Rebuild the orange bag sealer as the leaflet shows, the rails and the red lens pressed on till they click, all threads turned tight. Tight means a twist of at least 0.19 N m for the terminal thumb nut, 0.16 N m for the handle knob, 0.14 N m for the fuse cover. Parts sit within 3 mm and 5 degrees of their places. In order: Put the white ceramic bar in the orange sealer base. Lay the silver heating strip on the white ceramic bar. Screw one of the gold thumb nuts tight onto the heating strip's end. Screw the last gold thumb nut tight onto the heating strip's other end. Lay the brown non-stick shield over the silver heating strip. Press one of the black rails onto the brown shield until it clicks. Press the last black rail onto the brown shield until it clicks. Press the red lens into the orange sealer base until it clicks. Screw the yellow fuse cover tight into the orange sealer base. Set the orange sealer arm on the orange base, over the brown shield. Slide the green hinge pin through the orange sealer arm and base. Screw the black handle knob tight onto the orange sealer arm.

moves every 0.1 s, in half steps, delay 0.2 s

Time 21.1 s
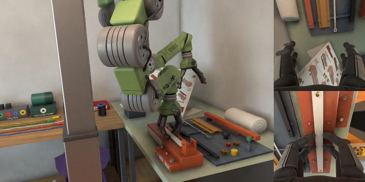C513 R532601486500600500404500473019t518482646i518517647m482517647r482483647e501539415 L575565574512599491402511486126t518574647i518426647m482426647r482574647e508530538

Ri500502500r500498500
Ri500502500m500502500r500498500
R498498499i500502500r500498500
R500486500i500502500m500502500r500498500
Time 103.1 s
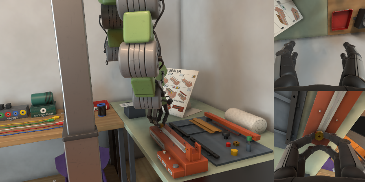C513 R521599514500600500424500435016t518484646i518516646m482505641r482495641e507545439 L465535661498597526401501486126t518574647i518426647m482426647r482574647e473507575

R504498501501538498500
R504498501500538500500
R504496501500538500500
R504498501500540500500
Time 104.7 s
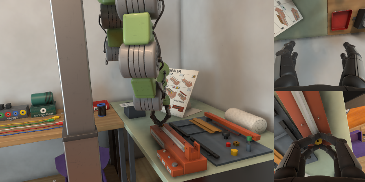C513 R524599514499600499401499510000t519497641i518506644m482507644r482493644e508547440 L465535661498597526401501486126t518574647i518426647m482426647r482574647e472507575

Rt499482505i500516502m500514502r500486502
R506500506503498499500t499482505
Rt499489503
Rt499497501i500502500
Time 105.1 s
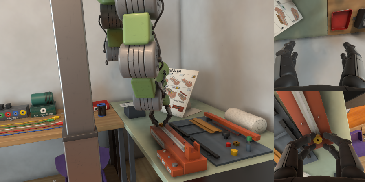C513 R524599515500600500401500510023t519480646i518519646m482519646r482480646e508547441 L465535661498597526401501486126t518574647i518426647m482426647r482574647e472507575

Rt500502500
R498498495500496500500t500503499
R498500495500490500500
R497500497500482500500
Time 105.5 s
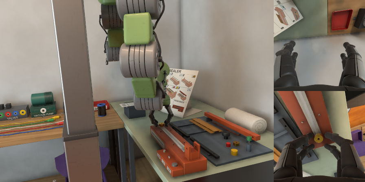C513 R525599515500600500400500510031t518476647i518523646m482522647r482477646e508547440 L465535661498597526401501486126t518574647i518426647m482426647r482574647e473507575

R494500498500474500500
R494500498500470500500
R495498496500468500500
R494498494500468500500
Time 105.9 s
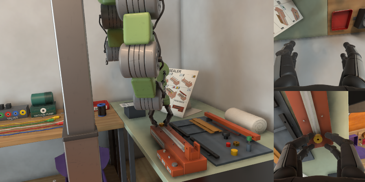C513 R524599515500600500400500494030t518477647i518523646m482522647r482477646e508547440 L465535661498597526401501486126t518574647i518426647m482426647r482574647e473507575

R494500494500468500500
R493500495500466500500
R494498498500466500500
R494498498502466501500
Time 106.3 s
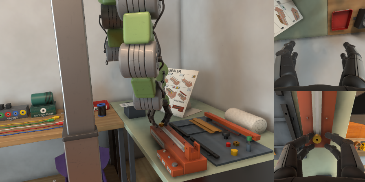C513 R523599514500600500405500469030t518477647i518523646m482522647r482477646e507546440 L465535661498597526401501486126t518574647i518426647m482426647r482574647e473507575

R495500496502468501500t500501500
R493500495500468500500
R492498497500470500500t500502500
R494498498500476500500
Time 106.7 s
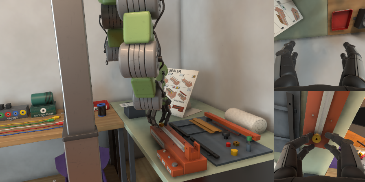C513 R522599514500600500416500446031t518476647i518523646m482522647r482477646e507546439 L465535661498597526401501486126t518574647i518426647m482426647r482574647e473507575

R495500496500484500500t500503499
R495500496500490500500t500504499
hold
R496498499500498500500t499505499
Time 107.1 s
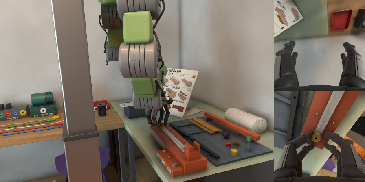C513 R522599514500600500426500433032t519475647i518523646m482522647r482477646e507545439 L465535661498597526401501486126t518574647i518426647m482426647r482574647e473507575

hold
hold
Rt499505498
hold
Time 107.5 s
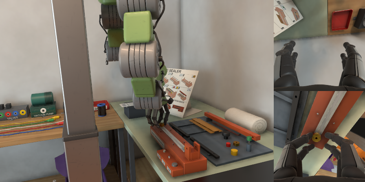C513 R522599514500600500427500431031t519476647i518523646m482522647r482477646e507545439 L465535661498597526401501486126t518574647i518426647m482426647r482574647e473507575

hold
Rt499506498
hold
hold
hold
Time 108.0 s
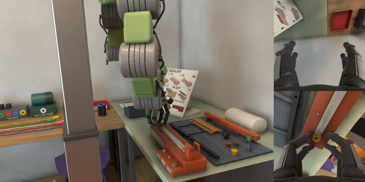C513 R522599514500600500427500431031t518476647i518523646m482522647r482477646e507545439 L465535661498597526401501486126t518574647i518426647m482426647r482574647e473507575

R500498506i500501500m500501500r500499500
R504498514
R504498512502504501500t500504499
R502500505500508500500
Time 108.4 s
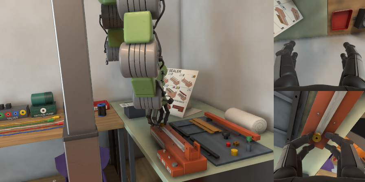C513 R522599515500600500427500431030t518478646i518523646m482523647r482477646e507545439 L465535661498597526401501486126t518574647i518426647m482426647r482574647e473507575

R500500500500508500500t500499500
R501500498501508498500t500496501
R501500498501510498500
R499500497502510501500t501497501
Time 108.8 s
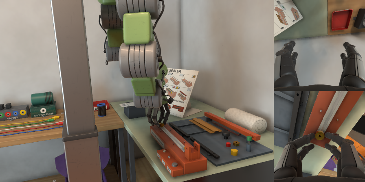C513 R522599517500600500425499434027t518481645i518524646m482523647r482477647e507545441 L465535661498597526401501486126t518574647i518426647m482426647r482574647e473507575

R499500497502508501500
R499502497500508500500
R498500499500506500500
R499500497500506500500
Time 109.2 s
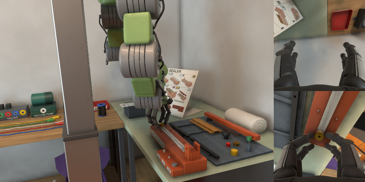C513 R523600517500600500420500440031t519477646i518524646m482523647r482477647e507545441 L465535661498597526401501486126t518574647i518426647m482426647r482574647e473507575

hold
R499500497500502500500
hold
hold
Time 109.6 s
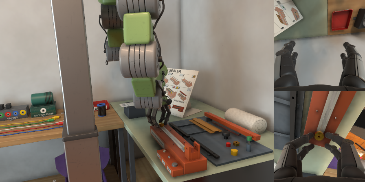C513 R523600517500600500418500443031t519477646i518524646m482523647r482477647e507545441 L465535661498597526401501486126t518574647i518426647m482426647r482574647e473507575

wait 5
Rt500505500i500495500m500494500r500505500
R501498498t500511500i500489500m500489500r500511500
Rt500511500i500488500m500489500r500512500
Rt500507497i500489496m500489496r500511496
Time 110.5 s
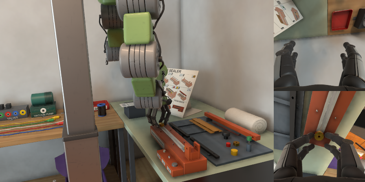C513 R523600517500600500417500444026t519480646i518521646m482520647r482479647e507545441 L465535661498597526401501486126t518574647i518426647m482426647r482574647e473507575

Rt499519489i500469483m500474485r500526485
Rt499531480i500455468m500462471r500537472
Rt500534478i500454466m500467473r500533474
Rt500535478i500453466m500466474r500534474
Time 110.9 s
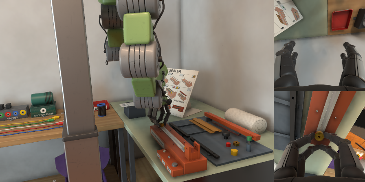C513 R523600517500600500417500444018t519483646i518517646m482506642r482494642e507545441 L465535661498597526401501486126t518574647i518426647m482426647r482574647e473507575

Rt500535479m500466475r500534475
hold
R501496498500506500500
R501498498500518500500
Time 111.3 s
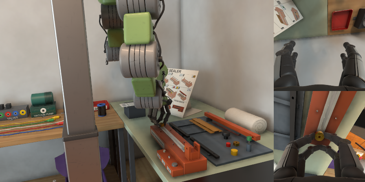C513 R523600517500600500417500444016t518485645i518517646m482504641r482495641e507545441 L465535661498597526401501486126t518574647i518426647m482426647r482574647e473507575

R502498501501524498500
R502496501500526500500
R503496499500526500500
R503498499500526500500
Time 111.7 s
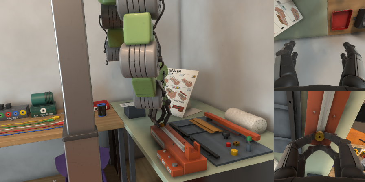C513 R523600517500600500411500455016t518485645i518517646m482504641r482495641e508546441 L465535661498597526401501486126t518574647i518426647m482426647r482574647e473507575

R502498501500526500500
R503496499500526500500
R503496499501520498500
hold
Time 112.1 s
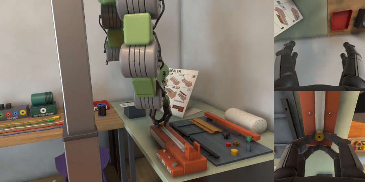C513 R524600517499600500404500472016t518485645i518517646m482504641r482495641e508546442 L465535661498597526401501486126t518574647i518426647m482426647r482574647e473507575

hold
hold
R501498498500514500500t501534479i499452466
R503498499500526500500i499452466
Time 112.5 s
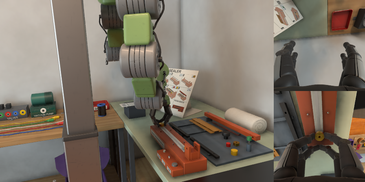C513 R524600517500600500402500480016t518485645i518517646m482504641r482495641e508546442 L465535661498597526401501486126t518574647i518426647m482426647r482574647e473507575

R504496499500530500500i499453466
R504496499500530500500i499453466
R505496498500530500500i498453466
R503496497500528500500i498453466
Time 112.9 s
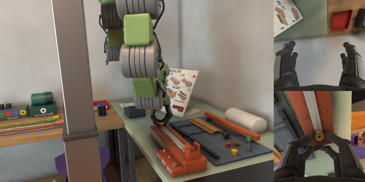C513 R525600518500600500400500499016t518485645i518517646m482504641r482495641e508547442 L465535661498597526401501486126t518574647i518426647m482426647r482574647e473507575

R503498499500518500500t501534480i498453466
R501498498i498453466
Ri498453466
Ri498452466
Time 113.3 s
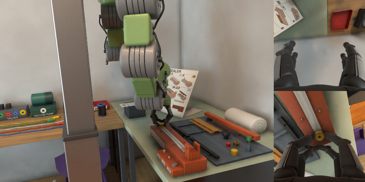C513 R526600518500600500401500514016t517485645i518517646m482504641r482495641e508547442 L465535661498597526401501486126t518574647i518426647m482426647r482574647e473507575

Ri498452466
Ri498452466
R499498497500504500500i498452466
R501498498500512500500i498452466
R503498497500520500500i497453466
R503498497500526500500i497453466
R503498497498526499500t502533480i497452466
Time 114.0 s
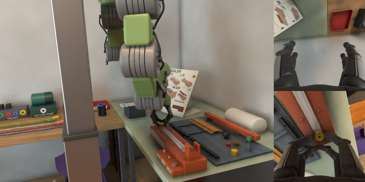C513 R526600517500600500402500517016t517485645i518517646m482504641r482495641e508547443 L465535661498597526401501486126t518574647i518426647m482426647r482574647e473507575

Ri497452466
R501498498500506500500i497452466
Ri497452466
Ri496452465
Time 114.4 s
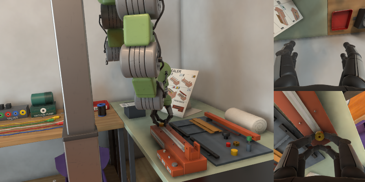C513 R527600517500600500405500531016t516485645i518517646m482504641r482495641e509547443 L465535661498597526401501486126t518574647i518426647m482426647r482574647e473507575

Rt503534480i496452466
Ri496452466
Rt502527486i498461477m500473482r500527483
Rt501510496i499485494m500490495r500510495
Rt500499500i500500501m500500501r500501500
Rt500499500i500501500m500501500r500499500
Rt500499500i500501500m500501500r500499500
Rt500498499i500501499m500501499r500499499
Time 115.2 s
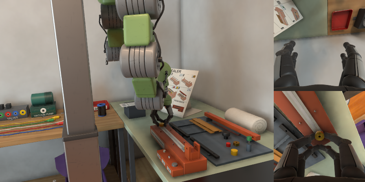C513 R527600517500600500405500532019t517483646i518519646m482506642r482494642e509547443 L465535661498597526401501486126t518574647i518426647m482426647r482574647e473507575

Rt500495500i500503500m500507501r500493501
Rt501494501i500504500m500511503r500489503
Rt501497501m500512504r500488504
Ri500501500m500509503r500491503
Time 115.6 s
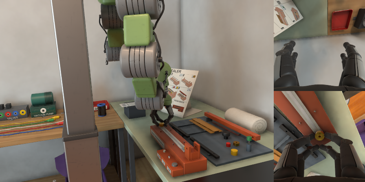C513 R527600517500600500405500532025t517480645i518521646m482509642r482491642e509547443 L465535661498597526401501486126t518574647i518426647m482426647r482574647e473507575

R499496497t501500500m500506501r500494501
R499482496r500497501
R505466493501498498500m500502500
R522466485503490499500r500499500
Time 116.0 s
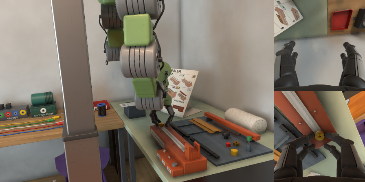C513 R527600517500600500405500533031t518477646i518524647m482521646r482479646e509547443 L465535661498597526401501486126t518574647i518426647m482426647r482574647e473507575

R546474472502482501500r500499500
R570482457501474498500
R588490448501466496500m500501500
R593498446503464497500
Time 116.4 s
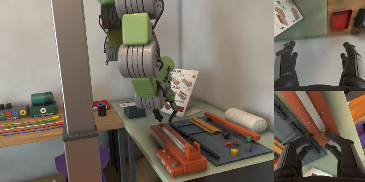C513 R532593514500600501403500525031t518477646i518524647m482523646r482477646e510546441 L465535661498597526401501486126t518574647i518426647m482426647r482574647e473507575

R593504446501464496500
R592508448499462496500
R592510448499462496500
R594512448499462497500
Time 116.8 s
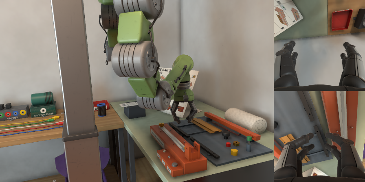C513 R552592503501600503400501499031t518477646i518524647m482523646r482477646e513545436 L465535661498597526401501486126t518574647i518426647m482426647r482574647e473507575

R594514448499462497500
R594514448496462499500
R593516446496462499500
R590516449496464499500
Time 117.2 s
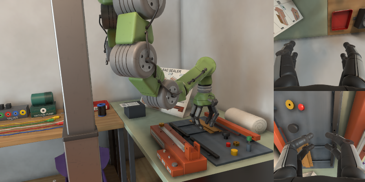C513 R573595492501600503405502470031t518477646i518524647m482523646r482477646e518544436 L465535661498597526401501486126t518574647i518426647m482426647r482574647e473507575

R582516454496468499500
R555518470498478499500
R527522484498488499500
R509518493
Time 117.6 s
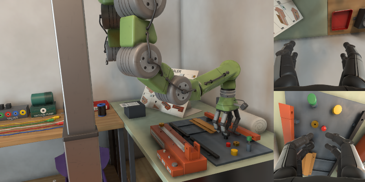C513 R593599481500600501416500446031t518477646i518524647m482523646r482477646e529541438 L465535661498597526401501486126t518574647i518426647m482426647r482574647e473507575

R501510496
R501502498
hold
R499500497
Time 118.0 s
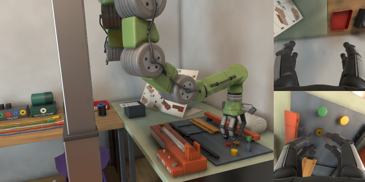C513 R597603479500600500419500441031t518477646i518524647m482523646r482477646e532541438 L465535661498597526401501486126t518574647i518426647m482426647r482574647e472507575

hold
hold
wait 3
R496510499
R494520498
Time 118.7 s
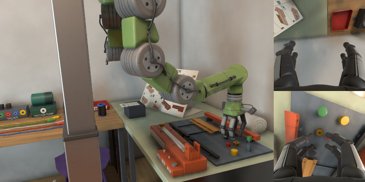C513 R597603479500600500419500441031t518477646i518524647m482523646r482477646e532541438 L465535661498597526401501486126t518574647i518426647m482426647r482574647e472507575

R496522499
R498522499
R499520497
R499518497
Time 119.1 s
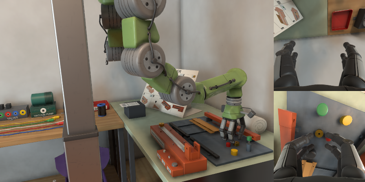C513 R597607479500600500419500441031t518477646i518524647m482523646r482477646e531542438 L465535661498597526401501486126t518574647i518426647m482426647r482574647e472507575

R499510497
hold
hold
hold
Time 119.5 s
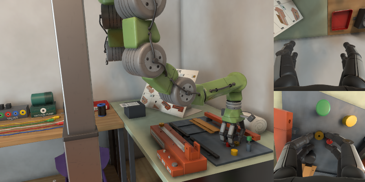C513 R597611479500600500419500441031t518477646i518524647m482523646r482477646e531543438 L465535661498597526401501486126t518574647i518426647m482426647r482574647e472507575

hold
Rt500505500i500495500m500496500r500505500
hold
Rt500505500i500495500m500496500r500505500
Rt501500500i500499500m500499500r500501500
Rt500503499i500494498m500496499r500505498
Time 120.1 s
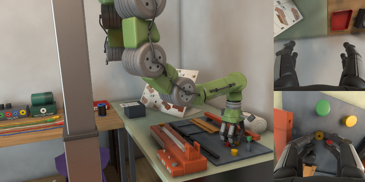C513 R597611479500600500419500441023t518481647i518520647m482520646r482481646e531543438 L465535661498597526401501486126t518574647i518426647m482426647r482574647e472507575

Rt500506498i500491497m500493498r500507497
R499490497
R499474497t500506498m500495499r500505499
R491462495501500498500t500506498i500492498
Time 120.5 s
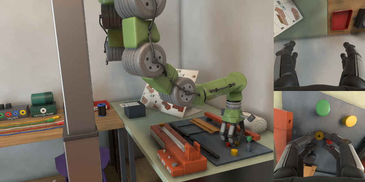C513 R597611479500600500419500441020t518482646i518518646m482515645r482486644e531543438 L465535661498597526401501486126t518574647i518426647m482426647r482574647e472507575

R478460490504502495500
R455460484507508492500
R430458476511514487500
R413460470511516487500
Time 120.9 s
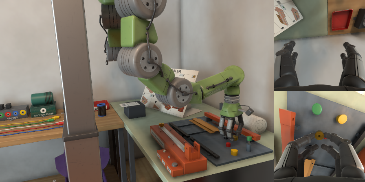C513 R594603478503600502418503443020t518482646i518518647m482512644r482490644e528543436 L465535661498597526401501486126t518574647i518426647m482426647r482574647e472507575

R404468466510516491500
R400478465508518496500
R399486467506518502500
R399492467502518505500
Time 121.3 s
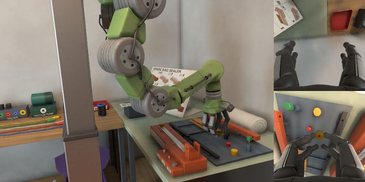C513 R577595473512599508413514452020t518483646i518518647m482512644r482490644e508546424 L465535661498597526401501486126t518574647i518426647m482426647r482574647e472507575

R400494465499520510500
R404494466493520514500
R407494470488518517500
R426502476488514517500
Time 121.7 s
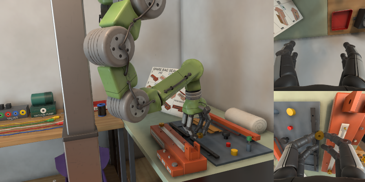C513 R553592465510599508406512467020t518483646i518518647m482512644r482490644e491544410 L465535661498597526401501486126t518574647i518426647m482426647r482574647e473507575

R457516485493508513500
R480520491
R491514495497502503500
R497508497
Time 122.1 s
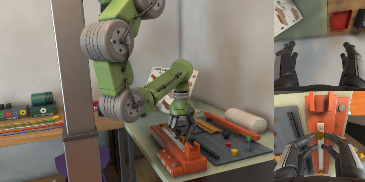C513 R539594460501600501403501475020t518483646i518518647m482512644r482490644e487542404 L465535661498597526401501486126t518574647i518426647m482426647r482574647e473507575

Re499484497
R499500497
hold
hold
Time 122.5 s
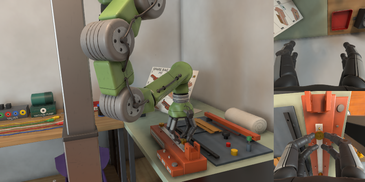C513 R539595460500600499403500476020t518483646i518518647m482512644r482490644e487541403 L465535661498597526401501486126t518574647i518426647m482426647r482574647e473507575

hold
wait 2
R501500490
R502500482
R502502482
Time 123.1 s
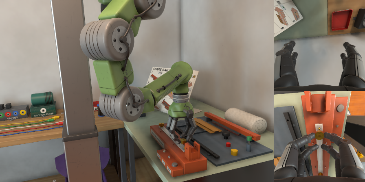C513 R539595460500600500403500476020t518483646i518518647m482512644r482490644e487541403 L465535661498597526401501486126t518574647i518426647m482426647r482574647e473507575

R502502488
R502504494
R501504496
R501506498
